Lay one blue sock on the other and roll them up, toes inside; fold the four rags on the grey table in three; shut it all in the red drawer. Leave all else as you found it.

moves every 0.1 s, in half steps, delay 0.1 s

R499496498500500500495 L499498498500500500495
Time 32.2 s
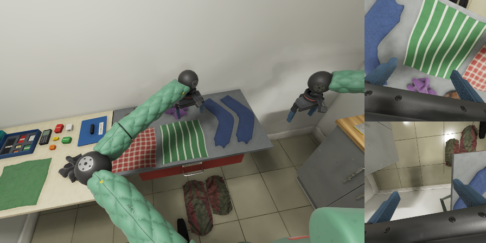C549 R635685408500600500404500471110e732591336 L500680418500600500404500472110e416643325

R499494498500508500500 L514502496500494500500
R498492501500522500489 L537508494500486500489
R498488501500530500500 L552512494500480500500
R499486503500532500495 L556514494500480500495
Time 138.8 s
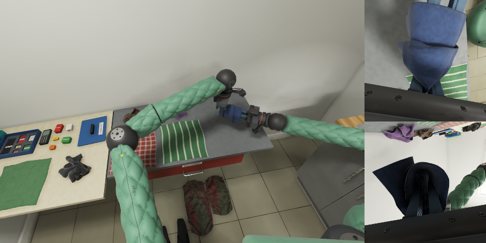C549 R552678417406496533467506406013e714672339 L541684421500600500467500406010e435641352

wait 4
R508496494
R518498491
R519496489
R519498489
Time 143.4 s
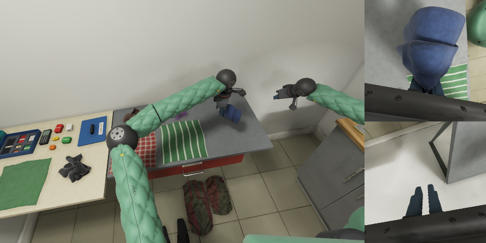C549 R629697459483582554402489485013e719659331 L541685421500600500467500406010e435641352

R552488466462516489500
R547484462462514489500
R541480461464512493500
R535478462467508493500
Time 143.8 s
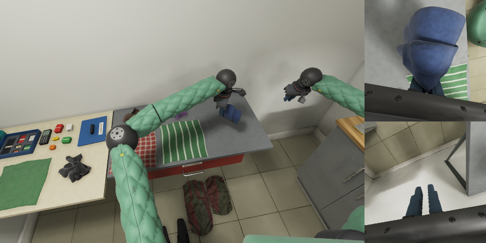C549 R640695451494595529400494500013e718657333 L541684421500600500467500406010e435641352

R531476463472506494500
R524476467475506495500
R519478471478504496500
R515480476483502497500
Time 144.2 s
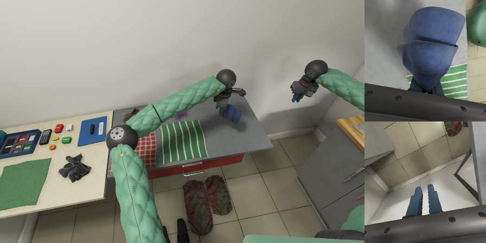C549 R647691444498600509400498505013e717656334 L541684421500600500467500406010e435641352

R511484481487502499500
R507488486492500498500
R503492491496500498500
hold
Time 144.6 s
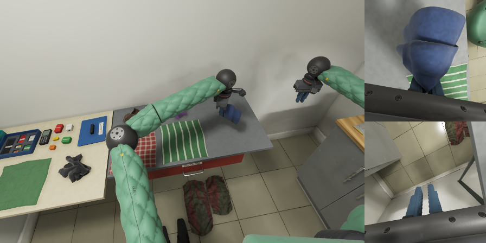C549 R650689441500600500400500506013e716655335 L541684421500600500467500406010e435641352

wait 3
R499494498
R498494501
hold
hold
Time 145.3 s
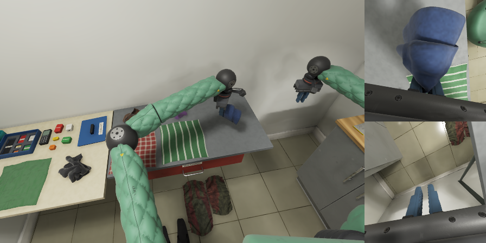C549 R650688441500600500400500506013e716655335 L541684421500600500467500406010e435641352

L508508497498512501500
L516520499495524503500
L522526500493530504500
L520524501493530504500
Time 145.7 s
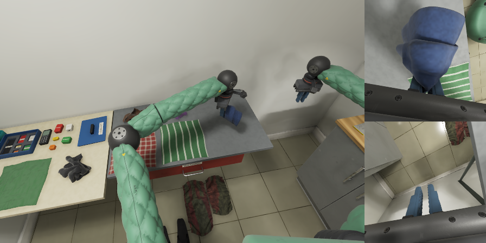C549 R650688441500600500400500506013e716655335 L543687421499600498458498409010e438642353

L519524499495530503500
L519522499495530503500
L519522499493530504500
L519524499493530504500
